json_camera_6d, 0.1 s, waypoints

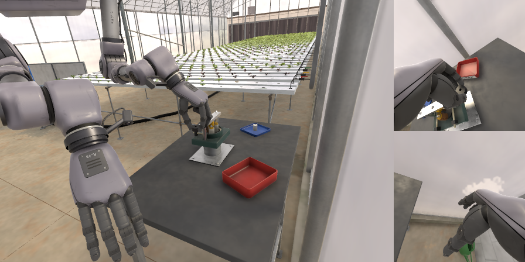R -124 154 364, 8 91 41, 56 30 -77, 96, tips 15 -12 123, 26 105 124, 5 106 125, -16 106 122, -40 102 103. L -4 -15 654, 8 90 42, -92 -9 38, 18, tips 15 -30 124, 22 -64 125, 5 -63 124, -12 -43 56, -28 -41 51. Camera 412, -8 -91 -41
{"right": {"position": [-0.124, 0.154, 0.364], "rotation": [0.826, -0.292, 0.481, 0.557, 0.298, -0.775], "gripper": 0.096, "thumb": [0.015, -0.012, 0.123], "index": [0.026, 0.105, 0.124], "middle": [0.005, 0.106, 0.125], "ring": [-0.016, 0.106, 0.122], "little": [-0.040, 0.102, 0.103]}, "left": {"position": [-0.004, -0.015, 0.654], "rotation": [-0.379, 0.416, -0.827, -0.922, -0.091, 0.376], "gripper": 0.018, "thumb": [0.015, -0.030, 0.124], "index": [0.022, -0.064, 0.125], "middle": [0.005, -0.063, 0.124], "ring": [-0.012, -0.043, 0.056], "little": [-0.028, -0.041, 0.051]}}

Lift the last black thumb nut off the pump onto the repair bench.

{"right": {"position": [-0.124, 0.154, 0.364], "rotation": [0.832, -0.290, 0.473, 0.549, 0.302, -0.780], "gripper": 0.096, "thumb": [0.015, -0.012, 0.123], "index": [0.026, 0.105, 0.124], "middle": [0.005, 0.106, 0.125], "ring": [-0.016, 0.106, 0.122], "little": [-0.040, 0.102, 0.103]}, "left": {"position": [-0.009, 0.006, 0.650], "rotation": [-0.473, 0.396, -0.787, -0.877, -0.130, 0.463], "gripper": 0.004, "thumb": [0.017, -0.049, 0.118], "index": [0.021, -0.052, 0.121], "middle": [0.005, -0.055, 0.121], "ring": [-0.012, -0.043, 0.056], "little": [-0.028, -0.041, 0.051]}}
